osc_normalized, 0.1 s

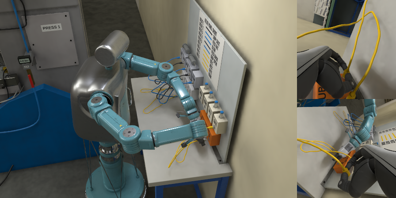R 574 -308 244, 39 11 -91, -26 97 0, 3, tips 18 34 107, 19 57 107, 6 45 62. L 593 -126 70, 43 8 -90, -18 98 0, 2, tips 19 -34 106, 19 -58 107, 7 -45 62. Base. Camera 456 -1292 1245, -11 79 -61, 99 12 -2

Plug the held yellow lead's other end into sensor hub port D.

[0.000, 0.000, 0.000, 0.000, 0.000, 0.000, 0.99, 0.000, 0.000, 0.000, 0.000, 0.000, 0.000, 0.000, 0.000, 0.000, 0.024, -0.021, -0.012, 0.004, -0.027, 0.014, 1.00, 0.000, 0.000, 0.000, 0.000, 0.000, 0.000, 0.000, 0.000, 0.000, 0.000, 0.000, 0.000]
